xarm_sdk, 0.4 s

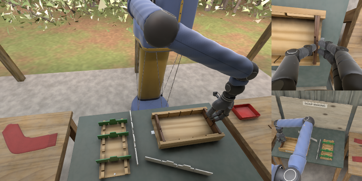R 715 171 919, 1 6 -100, 0 100 6, 2, tips 0 -12 176, 15 13 177, -15 13 177. Base. Camera 1087 -394 1605, -69 11 -71, 14 99 2
arm.set_servo_cartesian([714.5, 171.4, 918.9, 176.4, 0.8, -179.9])
arm.set_gripper_position(13)
arm.move_thumb(0.0, -12.1, 175.7)
arm.move_index(15.2, 12.7, 177.2)
arm.move_middle(-15.2, 12.7, 177.2)
base.move(0.0, 0.0, 0.0)

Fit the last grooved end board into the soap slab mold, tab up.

arm.set_servo_cartesian([713.9, 171.5, 910.4, 176.4, 0.8, -179.9])
arm.set_gripper_position(0)
arm.move_thumb(0.0, 4.0, 168.7)
arm.move_index(15.2, -2.2, 171.2)
arm.move_middle(-15.2, -0.4, 171.7)
base.move(0.0, -0.1, 0.0)
